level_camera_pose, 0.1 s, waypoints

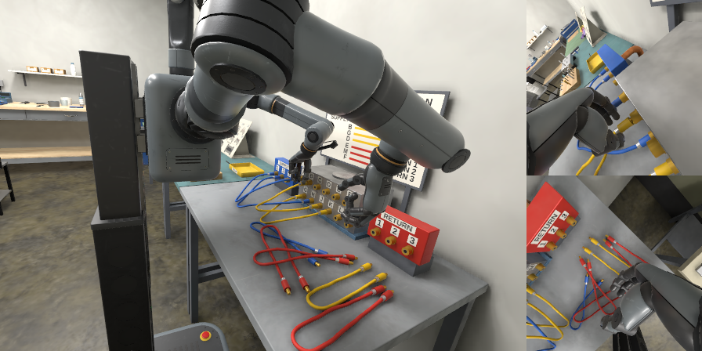R 214 223 557, -45 50 74, 25 87 -43, 47, tips 17 15 124, 26 79 125, 6 79 125, -13 41 66. L 180 325 1005, 5 99 -10, 46 -11 -88, 24, tips 18 -28 122, 26 -69 124, 6 -69 124, -13 -40 66. Base. Camera 1279, 2 30 95, 100 -8 0
R554556389455550574525587457047t500500500i500500500m500500500r500500500 L545581501505599490546489412024t500500500i500500500m500500500r500500500 B500500500

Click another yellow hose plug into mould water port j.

R553556389456551574526586456047r500500499 L547584502505599490546489412030t499505501i500498501m500498501
